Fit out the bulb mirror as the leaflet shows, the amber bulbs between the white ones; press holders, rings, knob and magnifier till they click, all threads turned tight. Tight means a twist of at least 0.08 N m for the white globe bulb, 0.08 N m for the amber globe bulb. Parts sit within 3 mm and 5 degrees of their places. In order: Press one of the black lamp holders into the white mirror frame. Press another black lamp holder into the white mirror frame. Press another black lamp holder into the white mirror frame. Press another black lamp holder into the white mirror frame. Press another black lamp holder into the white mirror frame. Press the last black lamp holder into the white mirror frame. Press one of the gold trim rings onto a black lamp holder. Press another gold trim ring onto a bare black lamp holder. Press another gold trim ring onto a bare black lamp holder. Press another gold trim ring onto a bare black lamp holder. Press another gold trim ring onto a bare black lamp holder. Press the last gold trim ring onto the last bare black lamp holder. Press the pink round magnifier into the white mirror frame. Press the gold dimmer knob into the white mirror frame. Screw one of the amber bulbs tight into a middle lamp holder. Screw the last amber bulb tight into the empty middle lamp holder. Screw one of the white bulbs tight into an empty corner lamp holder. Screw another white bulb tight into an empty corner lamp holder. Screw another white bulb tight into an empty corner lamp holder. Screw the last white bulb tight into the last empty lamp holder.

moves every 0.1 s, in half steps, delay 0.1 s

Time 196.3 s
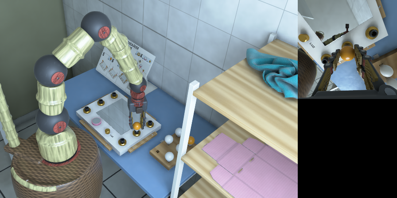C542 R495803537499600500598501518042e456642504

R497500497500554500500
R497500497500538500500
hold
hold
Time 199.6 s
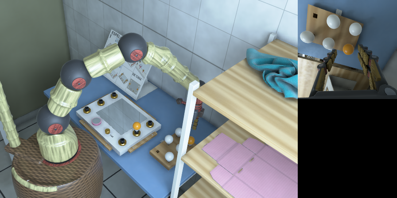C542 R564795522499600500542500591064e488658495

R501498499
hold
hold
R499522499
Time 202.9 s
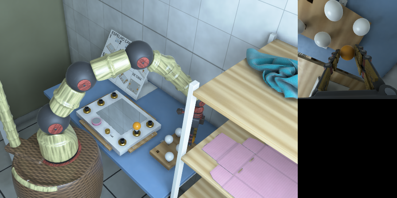C542 R566807521500600500527500596042e493665496

R464414519500478500500
R445420531500478500500
R428432540500480500500
R419446545499480501500
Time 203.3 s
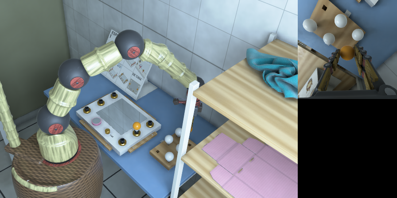C542 R559790525501600500511500599042e483653496

R413460548499478501500
R409470550500478503500
R408478551501478501500
R408482551501478501500
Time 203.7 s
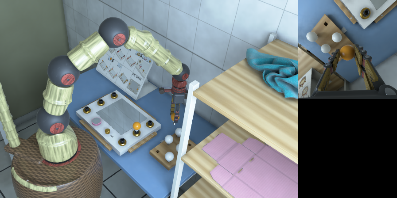C542 R542781536501600500495500600042e470643499

R405488551500478503500
R405492551500478503500
R405496554500478503500
R405498554501480501500
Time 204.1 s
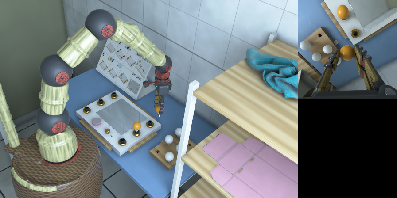C542 R522779547501600500478500598042e458638502

R405500551501480501500
R405504551501478501500
R406506553501478501500
R406508553501478501500
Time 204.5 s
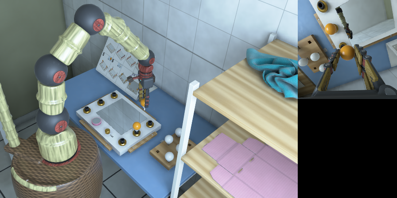C542 R500779560501600500461500592042e447636507

R406508553500478503500
R406510550500478503500
R408514551501478501500
R408516551501478501500
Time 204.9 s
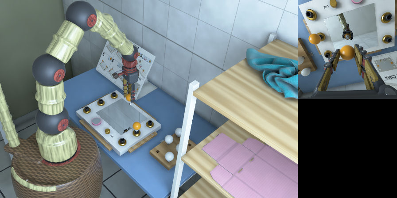C542 R482781570500600499448501586042e441636511

R408516551501478501500
R410518551501478501500
R410520551501480501500
R412524549501480501500
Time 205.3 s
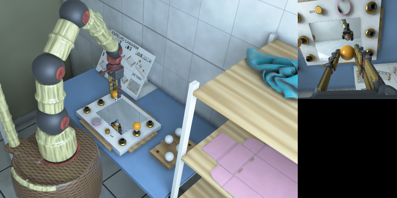C542 R463785582501600499435501576042e434638518

R414526546502478504500
R424528542502478504500
R448528531501478501500
R470528516501480501500
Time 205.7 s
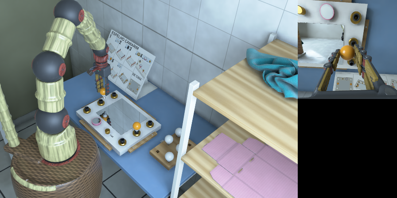C542 R445791592501600499424501565042e427642527

R487516505503488503500
hold
hold
hold
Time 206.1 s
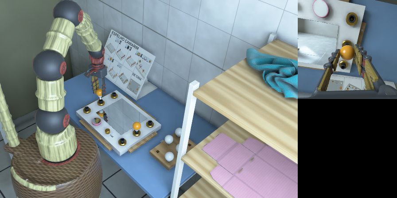C542 R441796595500600500418500557042e426644530

R501498499500500500500
hold
R503502500
R503506500
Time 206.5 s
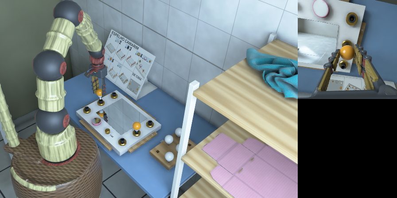C542 R441796595500600500418500557042e426644530

R501508499
R500506497
R500506497
R501506496
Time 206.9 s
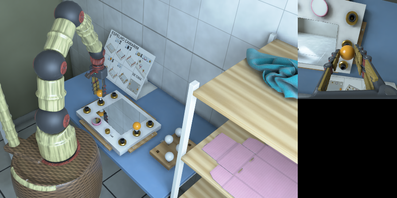C542 R441798595500600500418500557042e426646532

R503508497
R501508499
R500506497
R500502497
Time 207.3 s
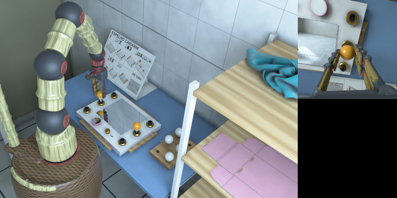C542 R441800595500600500418500557042e427647533

hold
hold
R500502497500546500500
R500502497501594501500
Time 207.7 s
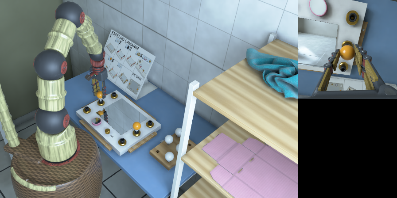C542 R441800595500600500418500557042e427647533

R500502497501612501500
R500502497500614503500
R500502497500614503500
R500502497501614501500
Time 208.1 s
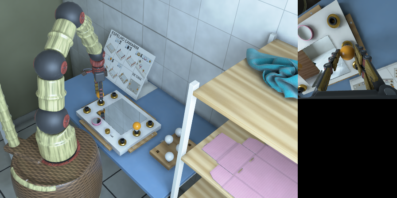C542 R441800595500600500479500598042e427647533

R500502497501614501500
R500502497501614501500
R500502497501614501500
R500502497501614501500
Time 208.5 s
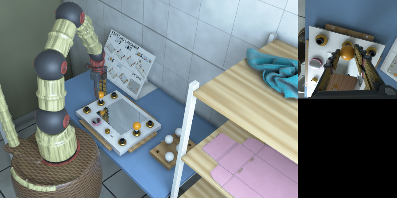C542 R441801595500600500568500574042e427647533

R500502497500614503500
R500502497500606503500
R501500496500568500500
hold
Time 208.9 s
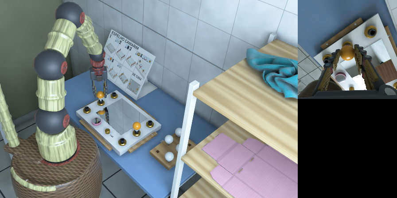C542 R441801595500600500599500511042e427648533

hold
hold
R501500496499500501512
hold
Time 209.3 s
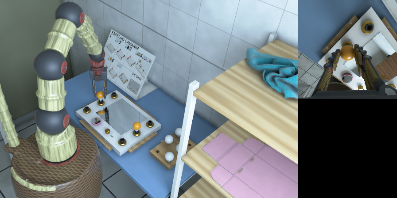C542 R441801595500600500600500500042e427647533

R500500497500500500500
hold
hold
hold
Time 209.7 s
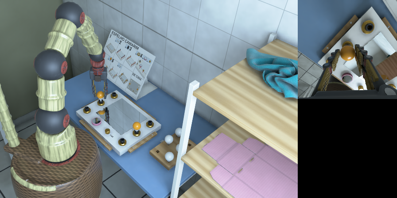C542 R441801595500600500600500500049e427648534

R501496496
hold
R501496496500474500500
R500496497500426500500
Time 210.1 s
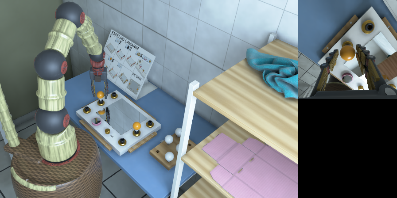C542 R441801595500600500600500502054e427648533

R501496499500392500500
R501496499500382500500
R501496499501380499500
R500496497501380499500
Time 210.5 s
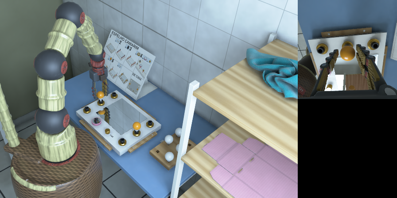C542 R441801595500600500569500572054e427648533

R501496496499380499500
R501496496499382499500
R501496499500382500500
R501496499500380500500
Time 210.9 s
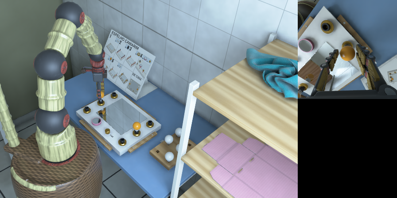C542 R441801595500600500487500599054e427648533

R503496497500380500500
R501496496500380500500
R500496497501380499500
R500496497501382499500
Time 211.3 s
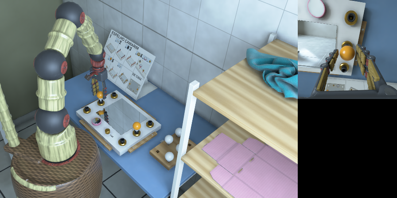C542 R441801595500600500414500551054e427647533

R500498497500382497500
R501498499499380499500
R501498499499380499500
R503496497500380500500
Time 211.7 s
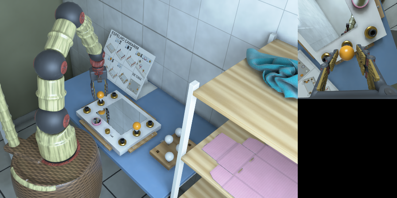C542 R441801595500600500406500465054e426648533

R501496496500380500500
R500496497501382499500
R500496497501382499500
R500496497500380500500
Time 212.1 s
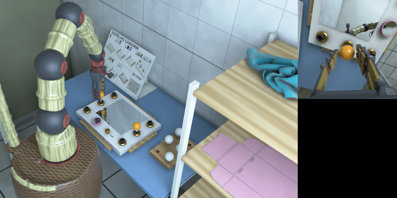C542 R441801595500600500469500405054e426647533

R501498499500380500500
R501498499500382500500
R503496497501382499500
R500496497501380499500
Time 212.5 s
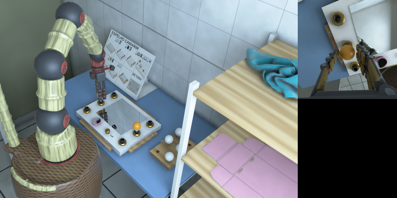C542 R441801595500600500555500416054e427648533

R500496497500406500500
R500498497500454500500
hold
hold
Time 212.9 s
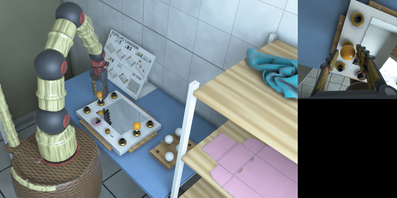C542 R441801595500600500590500457054e427648533

hold
hold
R503496497
R504496496
hold
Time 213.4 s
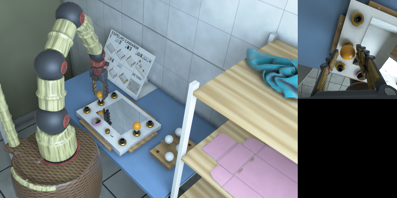C542 R441801595500600500590500456054e427647533

hold
hold
R503498497500500500485
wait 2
R500496497
hold
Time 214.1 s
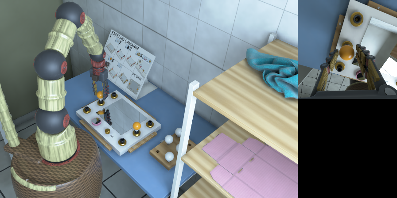C542 R441801595500600500590500456052e427648533

hold
hold
hold
R501498499500526500500
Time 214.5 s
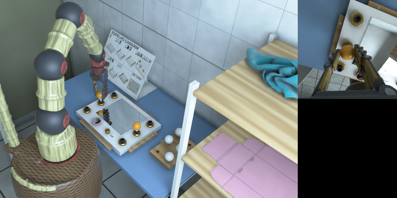C542 R441801595500600500590500456042e427647533

R501500499500574500500
R501500499500608500500
R503500497501620501500
R501500496501620501500
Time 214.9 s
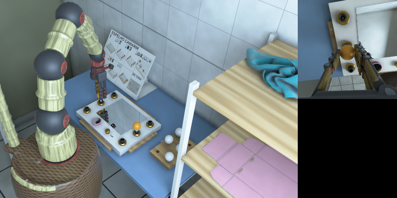C542 R441801595500600500551500414042e427648533

R501500496501620501500
R501500496500620503500
R501500496500620503500
R501500496500620500500
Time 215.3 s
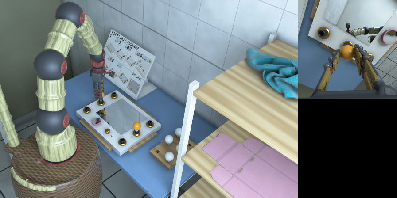C542 R441801595500600500465500406042e427648533

R501500496500620500500
R501500496501620501500
R501500496501622501500
R501500496500622503500
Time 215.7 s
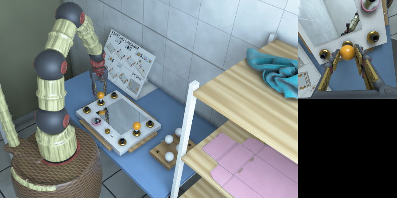C542 R441801595500600500405500469042e427648533

R501500496499620501500
R500500497500620500500
R500500497500620500500
R500500497501620501500
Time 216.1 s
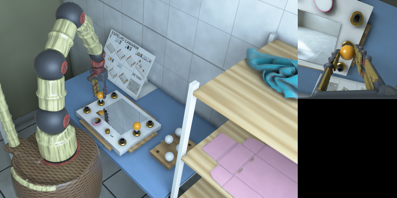C542 R441801595500600500417501556042e427648533

R500500497501618501500
R500500497501618501500
R500500497501620501500
R500500497501620501500
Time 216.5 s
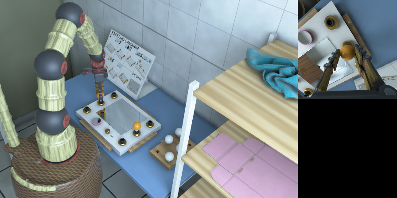C542 R441801595500600499491501600042e427648534

R500498497501620501500
R501498499501620501500
R501498499501620501500
R501498499503620500500
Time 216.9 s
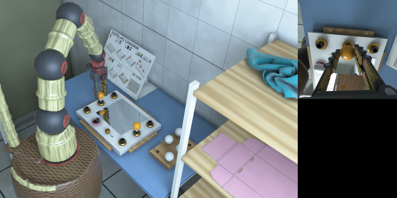C542 R441802595500600499572501569042e427648534

R501498499503620500500
R501498499501592501500
R501498499500544500500
hold
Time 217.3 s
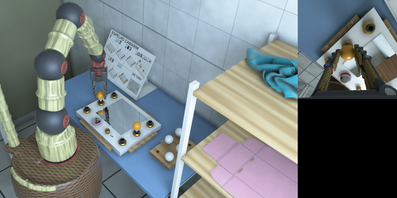C542 R441802595499600500600501501042e427648534

R503498497501500499500
hold
hold
R503498497500500500512
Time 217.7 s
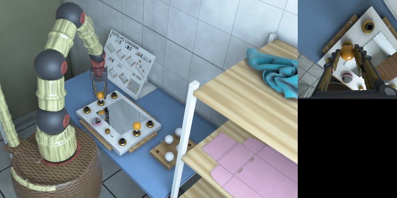C542 R441802595500600500600500500042e427648533

hold
hold
hold
hold
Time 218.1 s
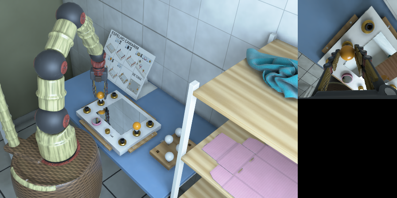C542 R441802595499600500600501500046e427648533

hold
hold
hold
R500496497500474500500
R500496497501426499500
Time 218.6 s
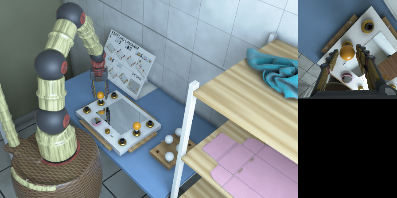C542 R441802595500600500600500500054e427648533

R501496499501392499500
R500496497499382499500
R501496499499382499500
R501498499500380500500
